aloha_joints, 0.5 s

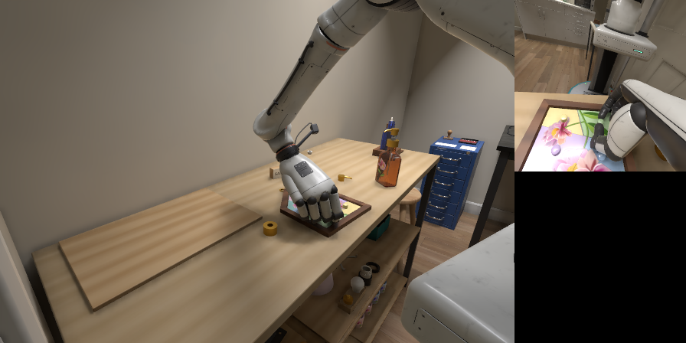R joints -8 52 87 -155 -100 56, 512 1 5, -5 -33 -94, -99 13 0, 3, tips 24 47 154, 26 79 156, 9 63 96, -14 59 86, -30 57 78. Torso joints 525. Base. Camera 48 454 387, 83 -43 -36, -47 -88 -1
[-0.146, 0.900, 1.511, -2.697, -1.742, 0.975, 0.02, 0.024, 0.047, 0.154, 0.026, 0.079, 0.156, 0.009, 0.063, 0.096, -0.014, 0.059, 0.086, -0.030, 0.057, 0.078, 0.525, 0.000, 0.000, 0.000]

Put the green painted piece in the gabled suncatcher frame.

[-0.147, 0.865, 1.526, -2.684, -1.769, 0.987, 0.10, 0.024, 0.038, 0.155, 0.024, 0.091, 0.156, 0.009, 0.063, 0.099, -0.014, 0.058, 0.088, -0.030, 0.056, 0.080, 0.525, 0.000, 0.000, 0.000]
